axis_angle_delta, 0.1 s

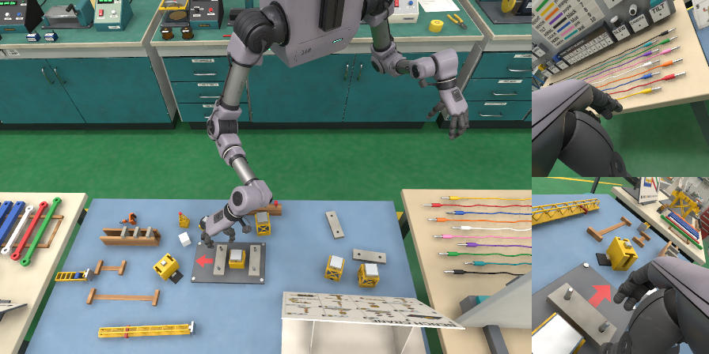R 341 -541 800, 7 -3 -100, -32 -95 1, 50, tips 15 14 124, 23 79 125, 5 79 125, -11 41 63, -27 38 58. L 396 329 968, 0 0 -100, -100 0 0, 96, tips 15 12 123, 26 -105 124, 5 -106 125, -16 -106 122, -40 -102 103. Base. Camera 880 -611 1802, -56 26 -79, 47 88 -4

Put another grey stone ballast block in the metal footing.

right position: 0.7 1.3 1.6; rotation: -0.01 0.05 1.00 10.0; gripper: 5.0; thumb: 0.0 0.0 0.0; index: 0.0 -0.1 0.0; middle: 0.0 0.0 0.0; ring: 0.0 -0.1 0.1; little: 0.0 0.0 0.1
left position: 0.0 0.0 0.0; thumb: 0.0 0.0 0.0; middle: 0.0 0.0 0.0
base: 0.0 0.0 0.0
